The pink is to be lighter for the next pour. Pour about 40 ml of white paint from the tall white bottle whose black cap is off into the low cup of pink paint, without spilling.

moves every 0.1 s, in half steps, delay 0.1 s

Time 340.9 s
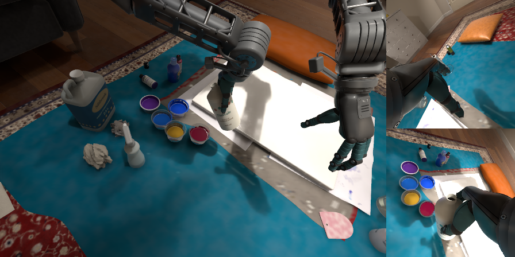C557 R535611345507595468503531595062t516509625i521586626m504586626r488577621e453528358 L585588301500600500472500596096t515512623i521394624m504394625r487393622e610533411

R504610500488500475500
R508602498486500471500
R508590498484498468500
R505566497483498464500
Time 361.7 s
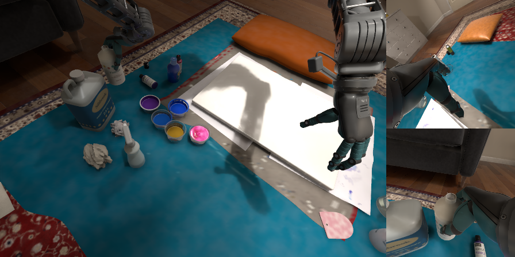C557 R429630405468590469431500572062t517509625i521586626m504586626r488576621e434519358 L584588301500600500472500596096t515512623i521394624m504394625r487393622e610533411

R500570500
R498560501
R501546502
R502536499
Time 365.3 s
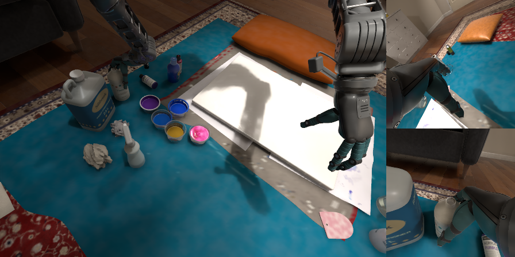C557 R431649406468590470431500572096t515488623i521606624m504606625r488607622e448528369 L584588301500600500472500596096t515512623i521394624m504394625r487393622e610533411

R524420522
R524412522e462474467
R521410521e466476470
R518410518
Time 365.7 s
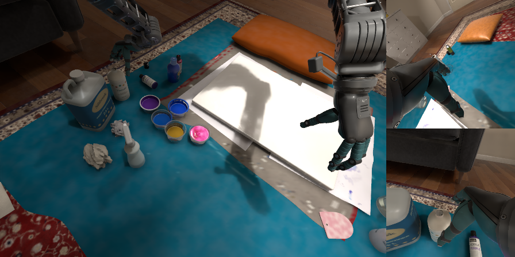C557 R436633411468590470431500572096t515488623i521606624m504606625r488607622e440523362 L584588301500600500472500596096t515512623i521394624m504394625r487393622e610532411

R516410515
R511416513
R509428509
R504450505
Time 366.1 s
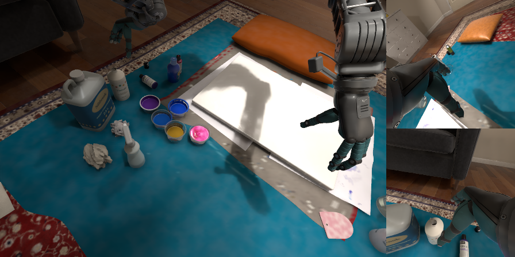C557 R439614414469590470431500572096t515488623i521606624m504606625r488607622e432517357 L584588301500600500472500596096t515512623i521394624m504394625r487393622e610533411

R504470503
R501486502
hold
hold
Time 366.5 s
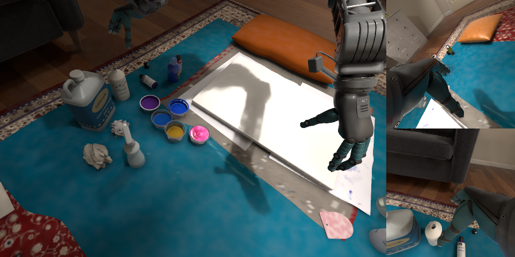C557 R440606415468590470431500572096t515488623i521606624m504606625r488607622e429515356 L584588301500600500472500596096t515512623i521394624m504394625r487393622e610533411

hold
hold
hold
hold
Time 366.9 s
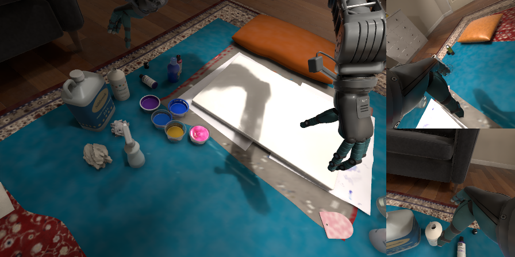C557 R440606415468590470431500572096t515488623i521606624m504606625r488607622e429515356 L584588301500600500472500596096t515512623i521394624m504394625r487393622e610533411

hold
hold
hold
hold
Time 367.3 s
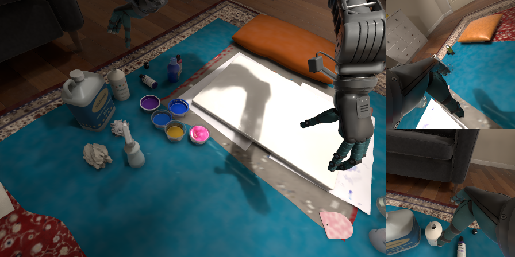C557 R440606415468590470431500572096t515488623i521606624m504606625r488607622e429515356 L584588301500600500472500596096t515512623i521394624m504394625r487393622e610533411

hold
hold
hold
hold
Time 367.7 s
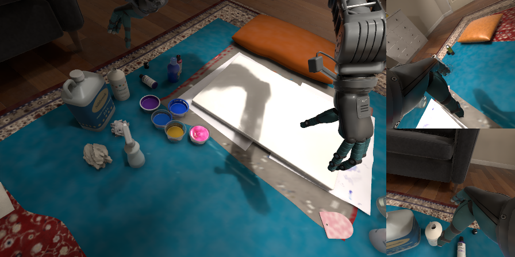C557 R440606415468590470431500572096t515488623i521606624m504606625r488607622e429515356 L584588301500600500472500596096t515512623i521394624m504394625r487393622e610533411

hold
hold
hold
hold
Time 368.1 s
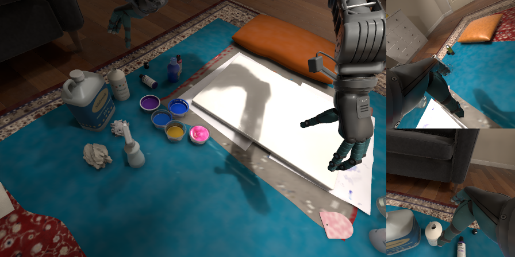C557 R440606415468590470431500572096t515488623i521606624m504606625r488607622e429515356 L584588301500600500472500596096t515512623i521394624m504394625r487393622e610533411

done
